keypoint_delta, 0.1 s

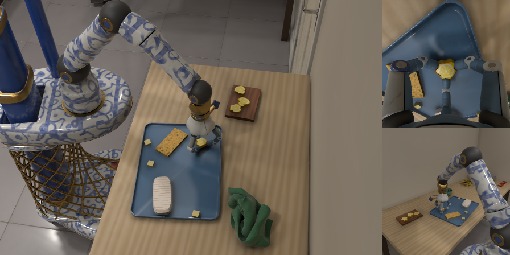R -4 1262 978, 1 100 0, 43 0 -90, 35, tips 0 -25 133, 22 13 133, -22 13 133. Base. Camera 1274, -2 77 64, 100 3 0

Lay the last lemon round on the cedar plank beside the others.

R500500500502500496498501504t500502499i499499500m502499499 B500500500
